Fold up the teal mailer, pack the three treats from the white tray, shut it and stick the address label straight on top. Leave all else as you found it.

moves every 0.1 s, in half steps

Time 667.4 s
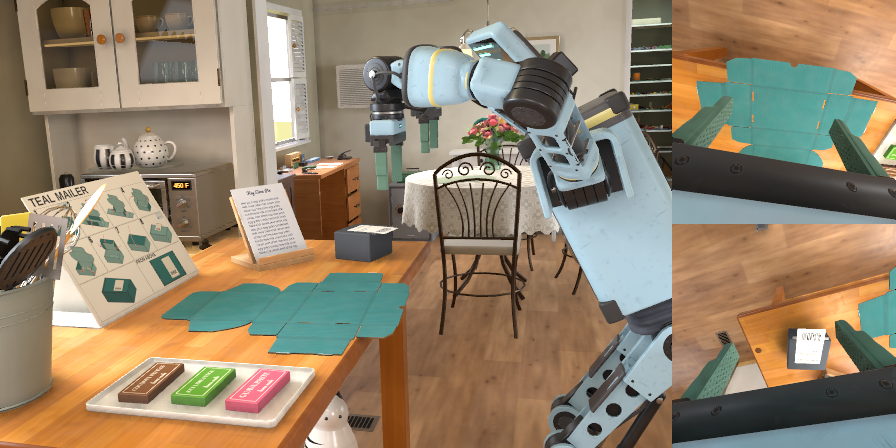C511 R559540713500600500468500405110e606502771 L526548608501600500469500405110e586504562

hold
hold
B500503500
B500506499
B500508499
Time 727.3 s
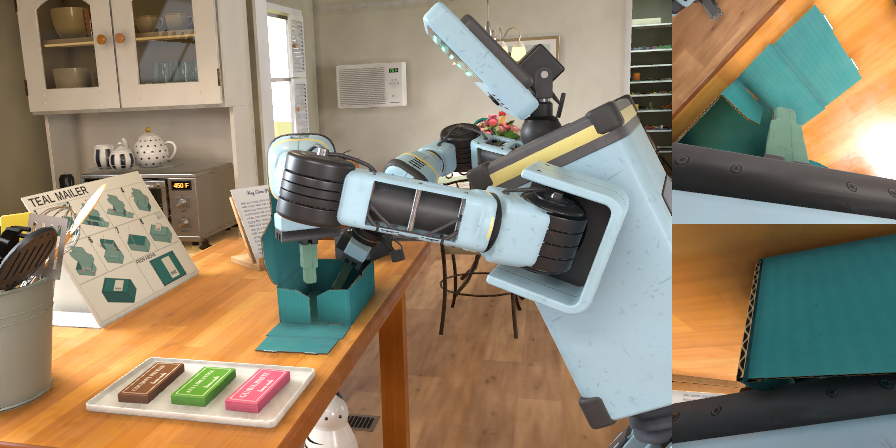C511 R496607637453585523476512404017e573536677 L484585569500600500408500460000e490531493

L482502463500438500500
L482502461500436500500
L482504459500436500500e509496461
L479508454500436500500e512494457
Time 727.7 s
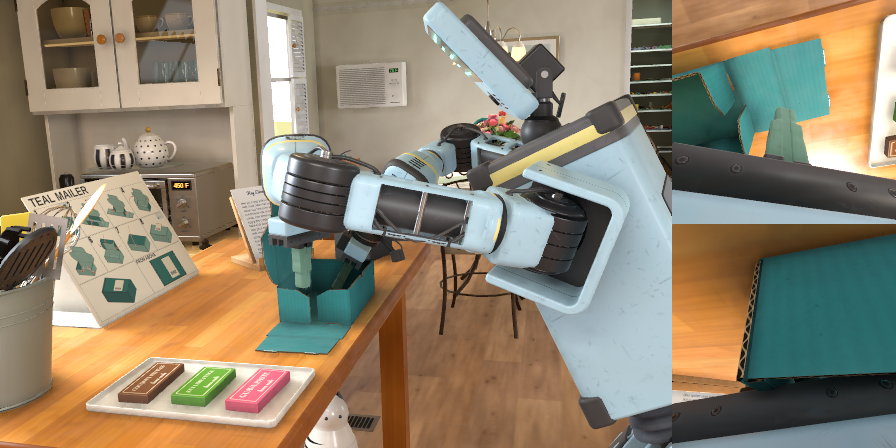C511 R496607637453585523476512404017e573536677 L481585560500600500437500422000e492530484

L477516446500438500500
L475534429498448500500
L471550418496462499500
L475552427496478499500
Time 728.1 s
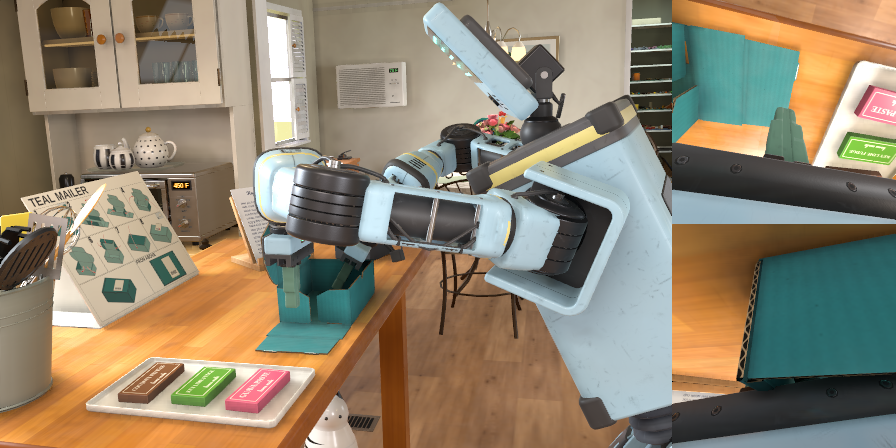C511 R496607637452585523476512404017e573536677 L477591545499600499472499404000e495534471

L481540449
L489524477
hold
hold
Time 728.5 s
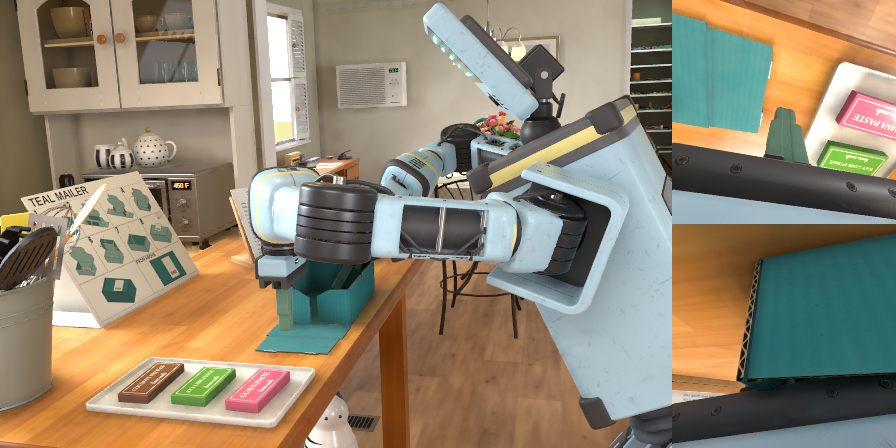C511 R496607637452585523476512404017e573536677 L475597538499600498475498403000e497537466

hold
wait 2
L493504503
L491504504
hold
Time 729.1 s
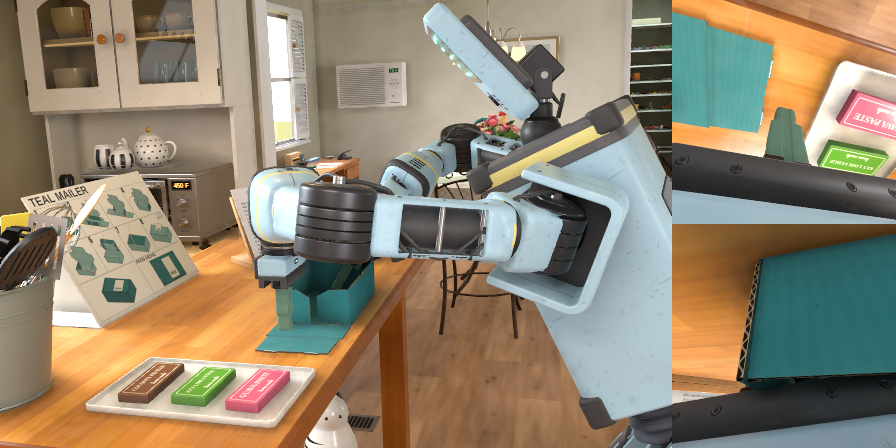C511 R496607637453585523476512404017e573536677 L475597538499600498475498403000e497537466

L493504503
hold
hold
L495520505e499496504
L492540507498500500500e494508509
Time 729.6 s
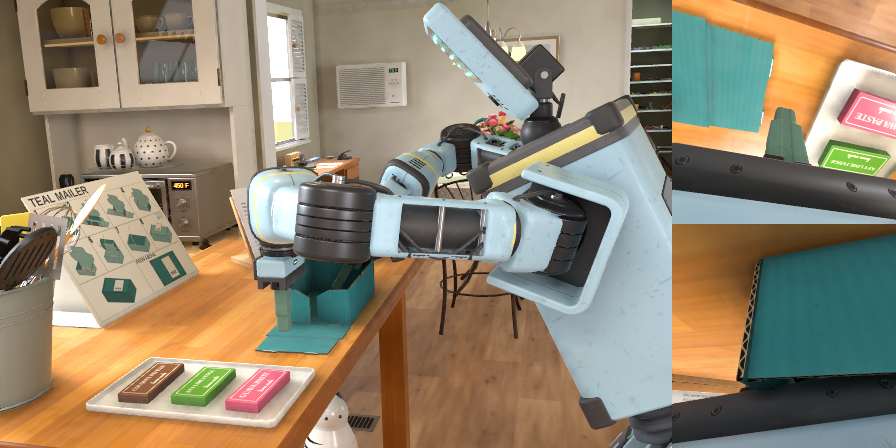C511 R496607637453585523476512404017e573536677 L474597539499600498475498403000e496537467

L492554508e491516512
L493560511498502500500
L497552514
L500540518
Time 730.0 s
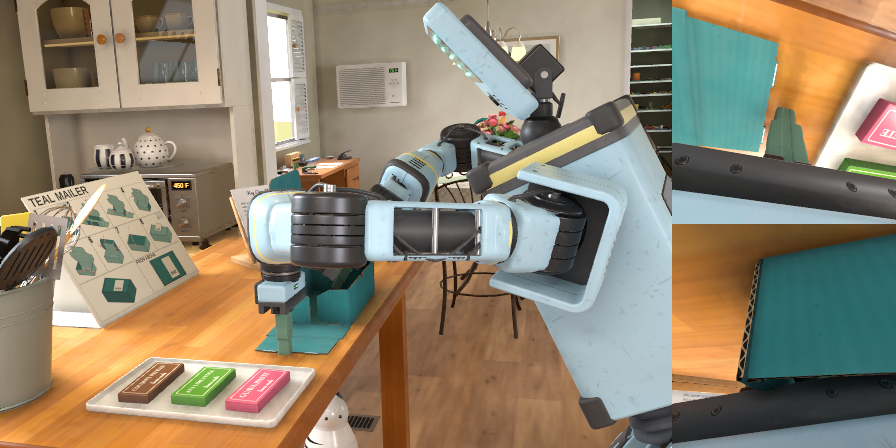C511 R496607637453585523476512404017e573536677 L474609541499600497474497404000e494541470

L500522520
L501514523
R492538507 L501514523
L500514518
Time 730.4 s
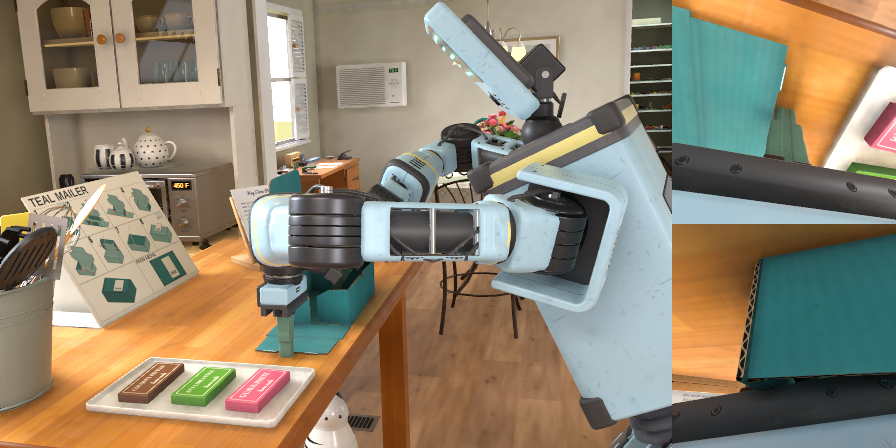C511 R496607637452585523476512404017e573536677 L474610542499600496474495404000e493541472

hold
hold
L499506512
L498496510
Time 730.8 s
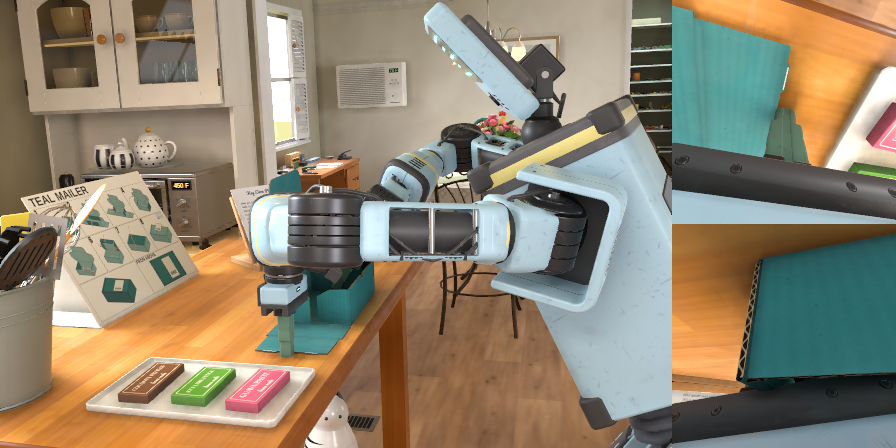C511 R496607637453585523476512404017e573536677 L475610543499600496474496404000e493541472

L498484510
L499470512
L500464516
L501464523
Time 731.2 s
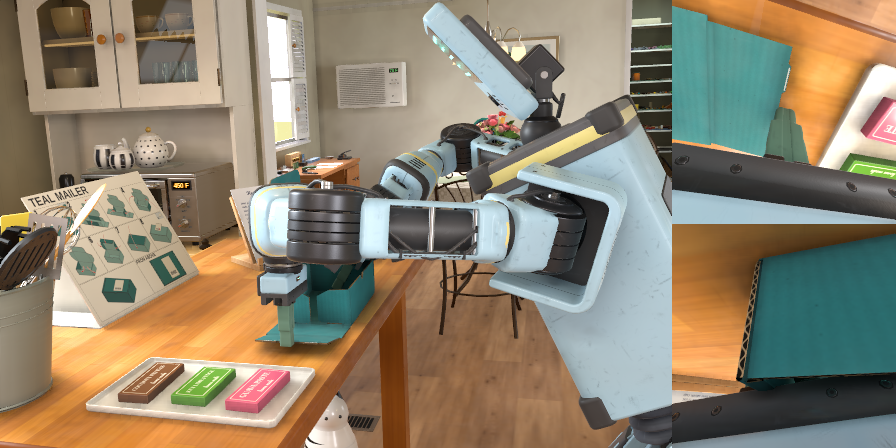C511 R496607637453585523476512404017e573536677 L475605544499600496474496404000e493539472

L504462530e498478518
L503466531504500501500e498478518
L496488507507500506500e507490485
L488512479510502512500
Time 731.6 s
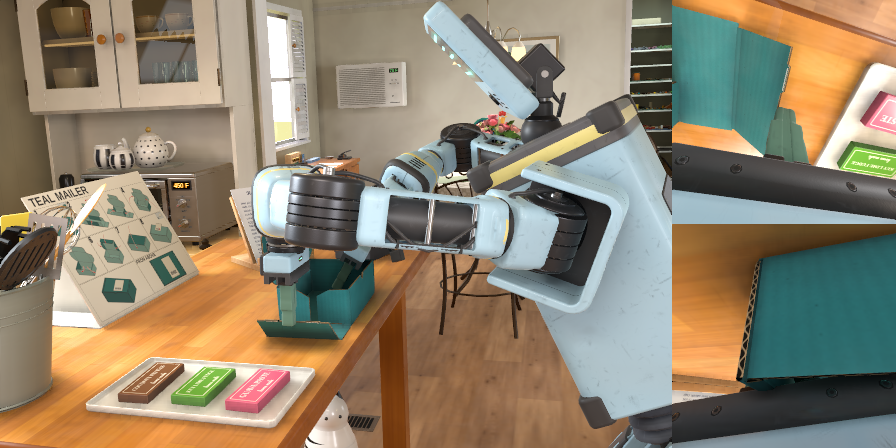C511 R496607637452585523476512404017e573536677 L476598548498600497475497403000e494535474

L485534468510502519500
L485544474511500523500
L489550487509500523500
L494544501506500518500
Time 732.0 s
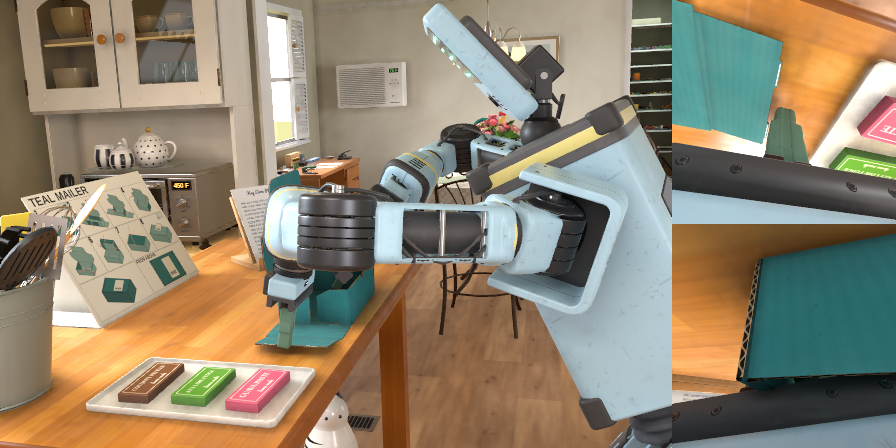C511 R496607637453585523476512404017e573537677 L474606541481598506474501403000e497540464

L497528512502500511500
L500508516502500502500
L498486516506500499500
L497472514512500501500
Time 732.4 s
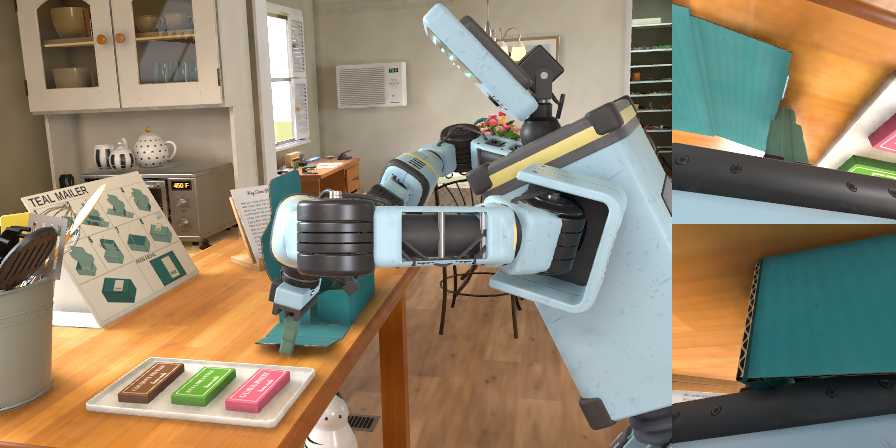C511 R496607637452585523476512404017e573537677 L474609543477597508474501403000e497542464

L500464520520500500500
L501462525525500497500
L502464529532500495500e517500469
L503466533536500494510e520502467
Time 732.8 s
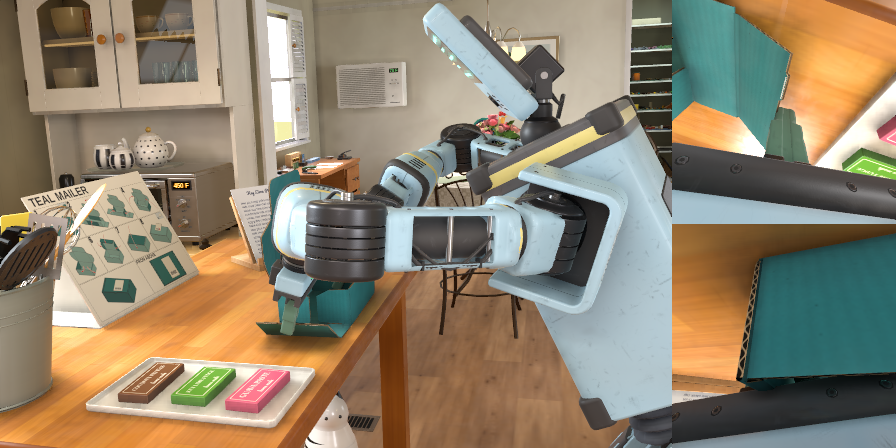C511 R496607637452585523476512404017e573536677 L475600548478594526475520405000e500541458

L502470535538500494500
L503476533536500494530
L502484535536500494500
L503490540538498494526
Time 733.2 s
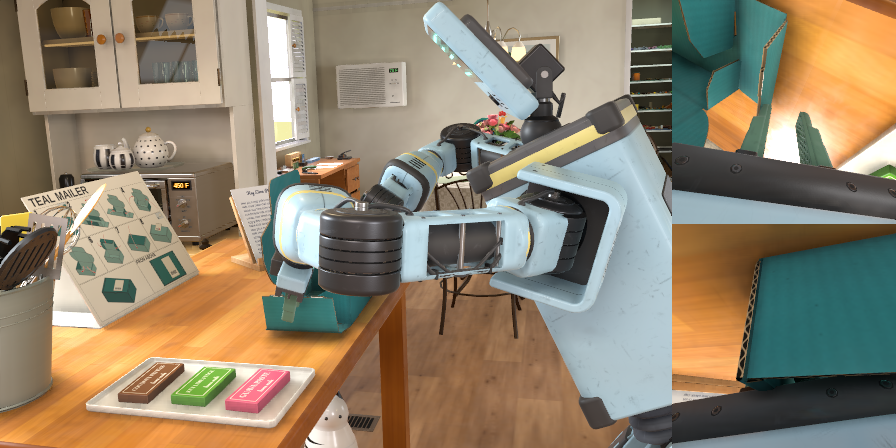C511 R496607637452585523476512404017e573536677 L477593554481584550477546414030e504544452

L505502544538498494500
L505510550536498496527
L506514563529494500500
L509510572521492505518e474508533
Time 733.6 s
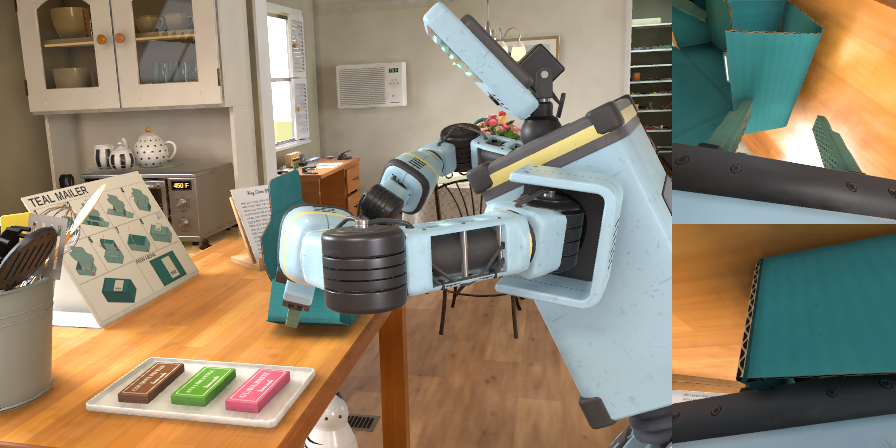C511 R496607637453585523476512404017e573536677 L478594563482571568480565427070e504549452

L512500574508492508500
L511490572495490511486
L508490567482492515500
L505498559472492516470
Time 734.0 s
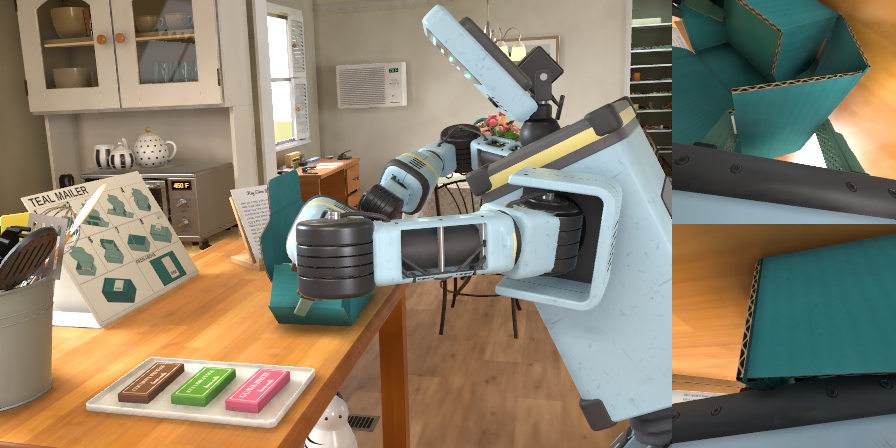C511 R496607637453585523476512404017e573537677 L482593579471568567480564426069e495547466

L502508546468494515500
L503520542468498515490
L500532535470500516490e481482584
L498542528471502518490e487486577
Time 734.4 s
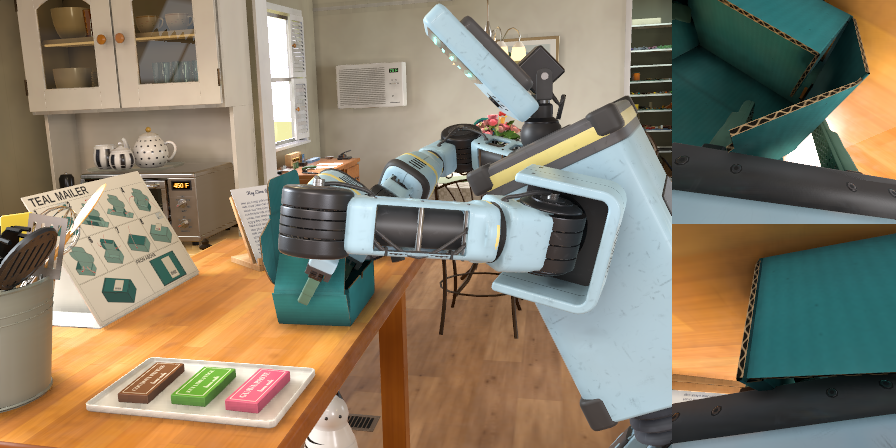C511 R496606637452585523476512404017e573537677 L483593584461581543479538410065e490539486

L495552521473504519500e491500570
L493560513476506517500e493510558
L492562507478506516490
L491562502483506513490
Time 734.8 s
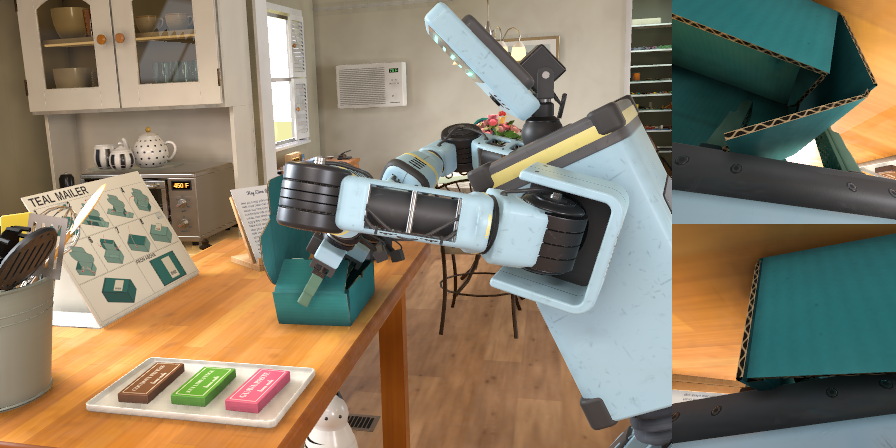C511 R496606637452585523476512404017e573537677 L483596585453585524477515404069e489534500

L492550500485506511490
L490538498484506509490
L490528498484506509490
L491524496486506509490
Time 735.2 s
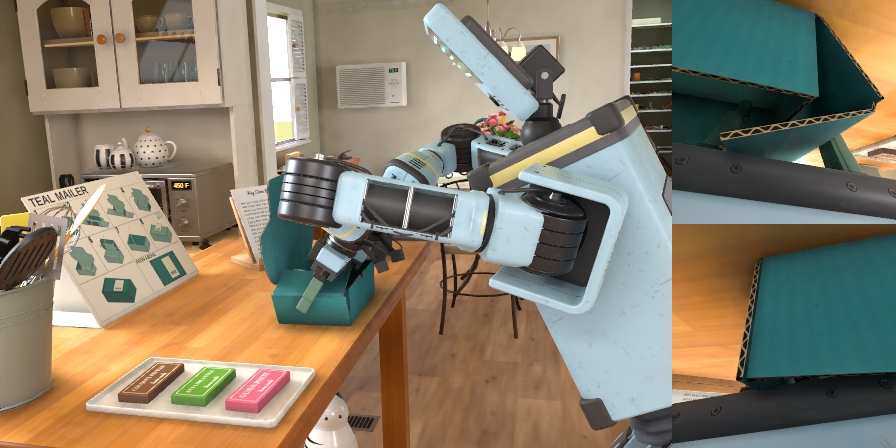C511 R496606637452585523476512404017e573537677 L482601582447585508476494403072e489534507

L492518500495506505500
L494516507506506501500
L496514509516506500500e497504475
L495514511521506497500e497510469
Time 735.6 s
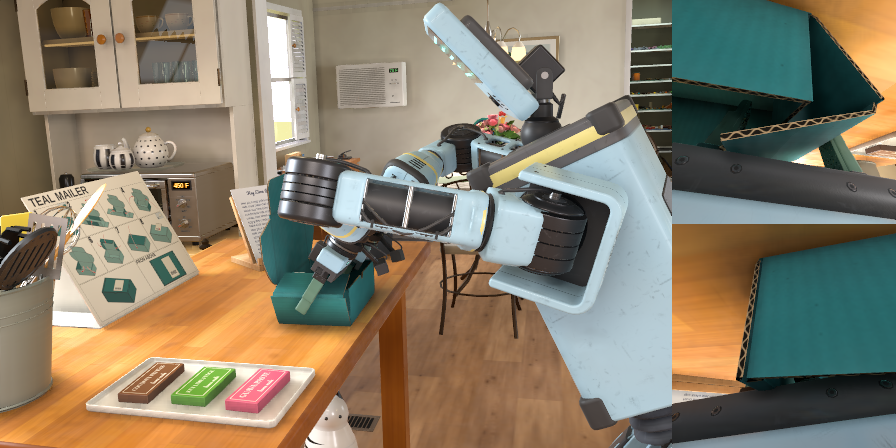C511 R496606637452585523476513404017e573536677 L482601582447584509476495403072e489534506

L495514511519506498500
L495514511515506499500
L495516511510506500500
hold
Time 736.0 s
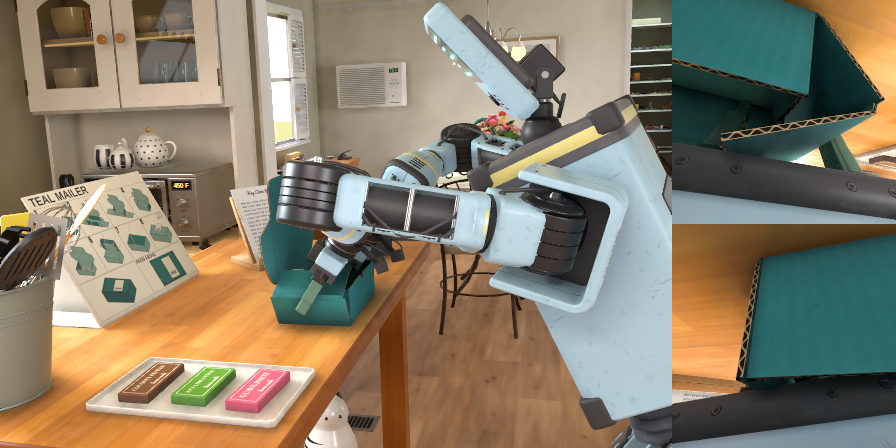C511 R496606637452585523476513404017e573536677 L482600582449584516476504403072e489535502

hold
L495510505504506501525
L494498501
L493480496510506494500
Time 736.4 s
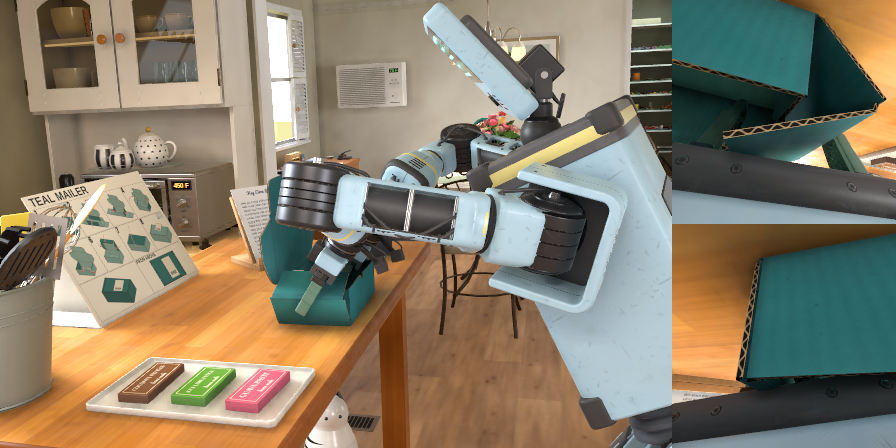C511 R496606637452585523476513404017e573536677 L482600582449584517475505403087e489535501

L492462488514504485507
L493456478519504480500
L490456469524504477497
L489460459528504476500e522510392
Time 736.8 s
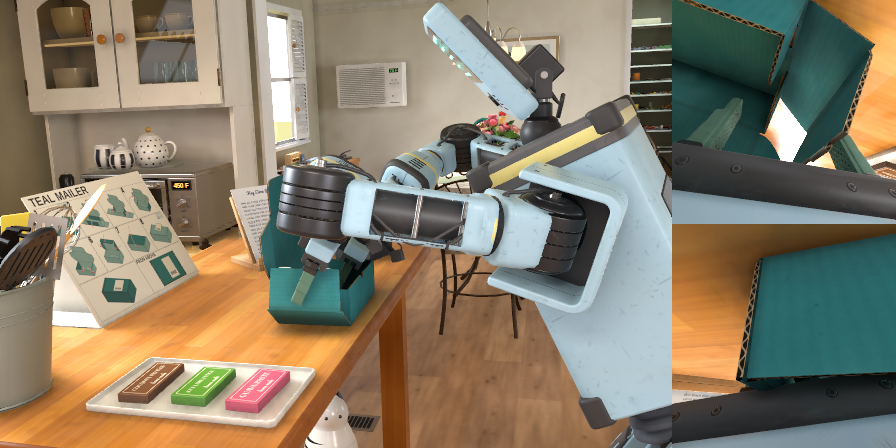C511 R496606637452585523476513404017e573536677 L481590578462587530474521406091e491534485

L488466452530506476492e531514388
L486474446533506479500
L482484441533504483491
L481496436534502485500
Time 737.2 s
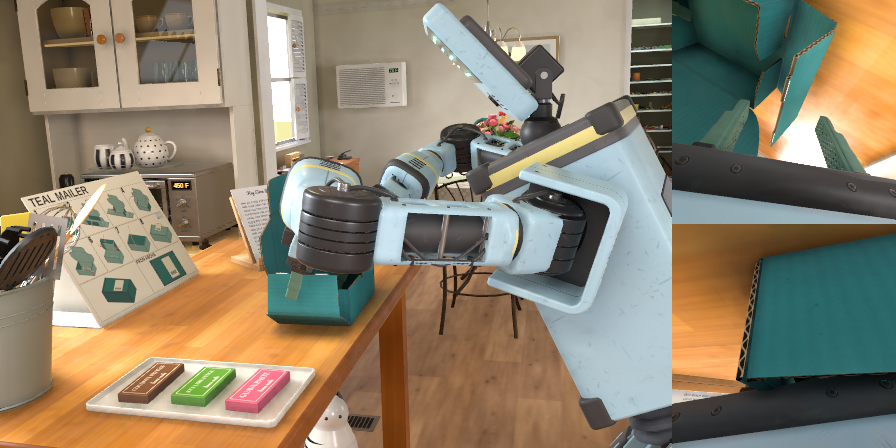C511 R496606637452585523476513404017e573536677 L479584566476582552476547415074e499540461

L481506436534502485493
L484518445527502488500
L484522460520500492500
L488518479511500496500
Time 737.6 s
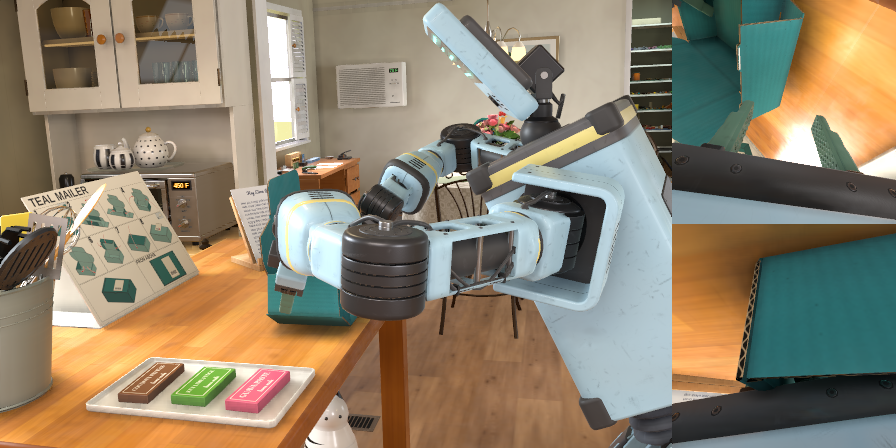C511 R496606637452585523476513404017e573536677 L476585554483571569481566427067e511548443

hold
hold
hold
L495504503500500500500
hold
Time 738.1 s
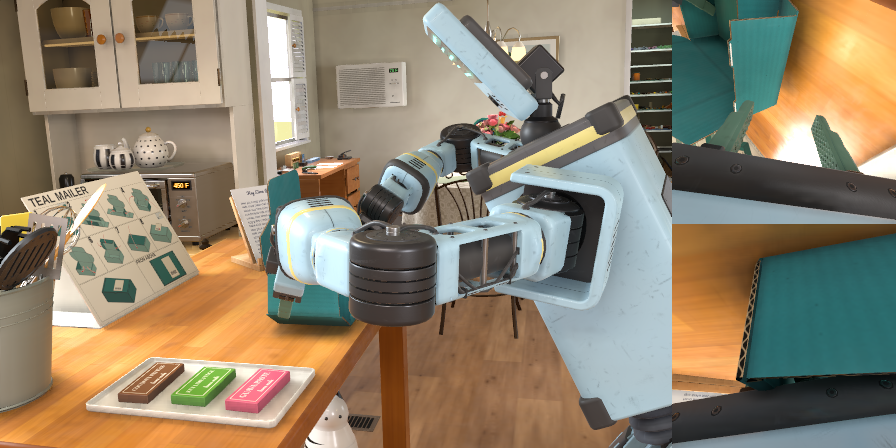C511 R496606637452585523476513404017e573536677 L476586553483569570480567429067e512549442

L498512510500500498500
L501522525502500498500
L503528540504500499500
L507530551507500497500e473500531
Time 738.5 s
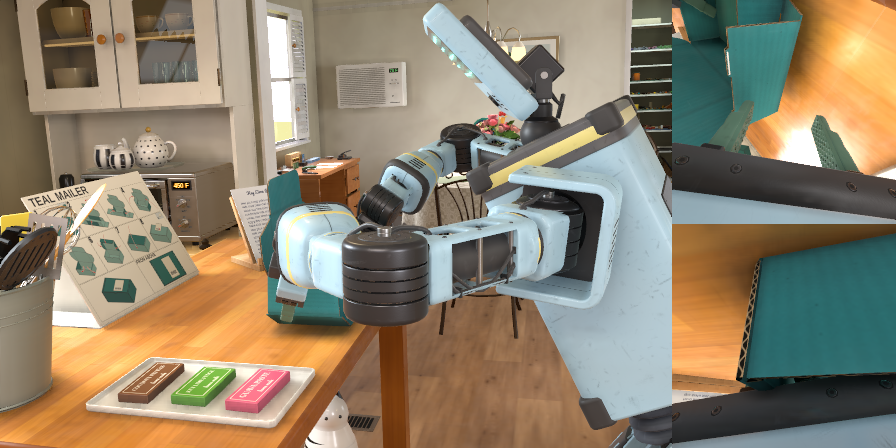C511 R496606637452585523476513404017e573536677 L477589557483568571481569430067e509549445

L509526559507498497497
L510516564506498501500
L510508566505496503500
L510504566505494503500
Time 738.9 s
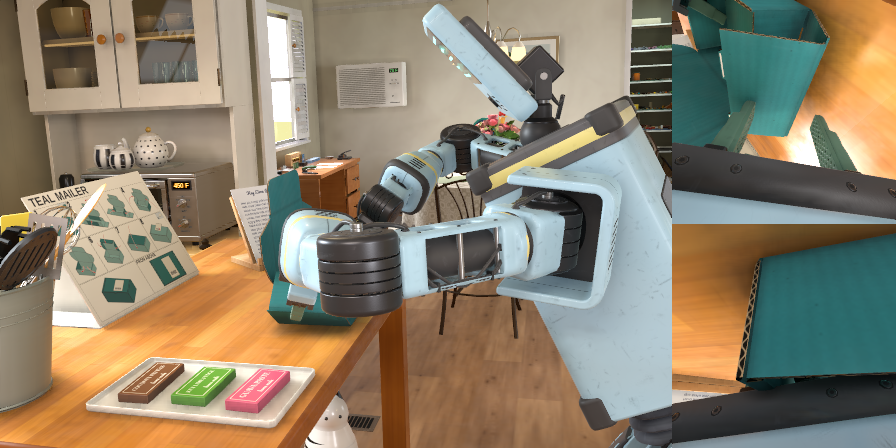C511 R496606637452585523476513404017e573537677 L480593570482565574482572433064e502550454

L508502563500492508495
L507504561489492512500
L504504554480492514493
L501506541472492516500
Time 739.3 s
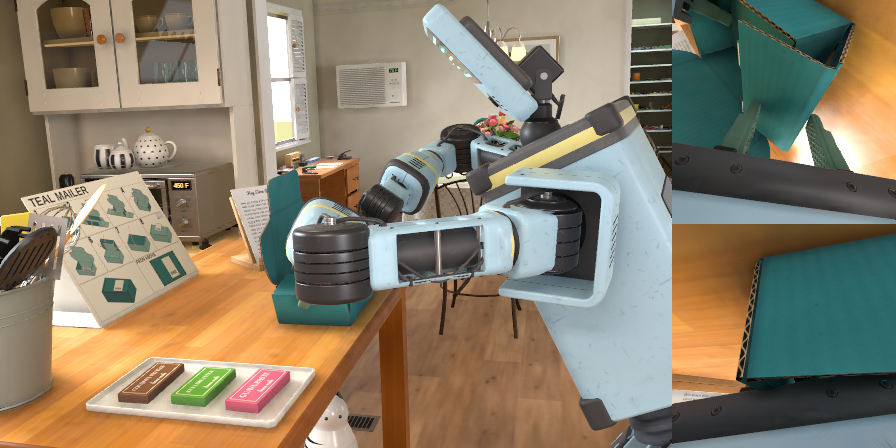C511 R496606637452585523476513404017e573537677 L483593582473567569480566427052e494549468

L498510528468494515500e474466580
L496516520468494515500
L495522515466496515496
L496528509464498513500
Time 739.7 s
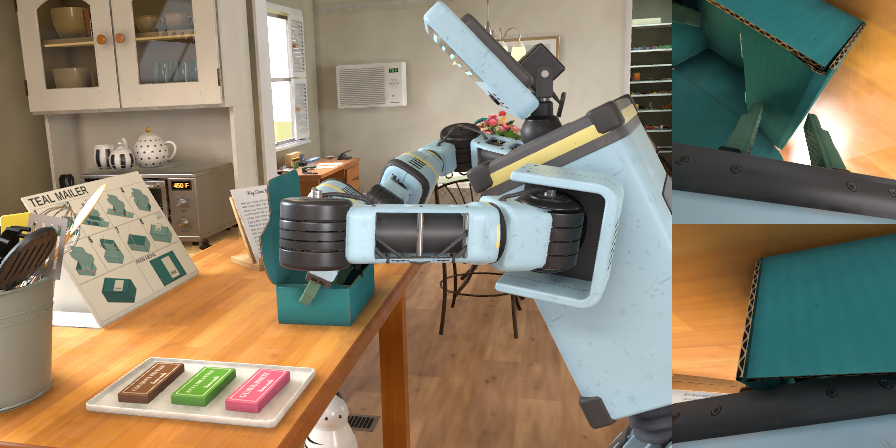C511 R496606637452585523476513404017e573536677 L483595587461577550476544413048e490543484

L493528505466498513497
L493532503464498513500
L492532500467498511494e497486561
L493528494471498510500e500482547
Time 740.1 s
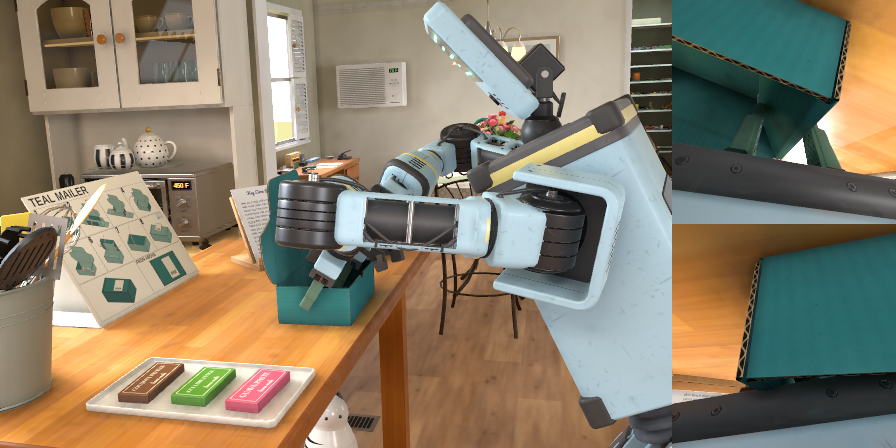C511 R496606637452585523476513404017e573536677 L483600586452583529474518405040e488540498

L493522492476500507490
L490512488476500507482
L491506486476500507500
L491504486474498505500
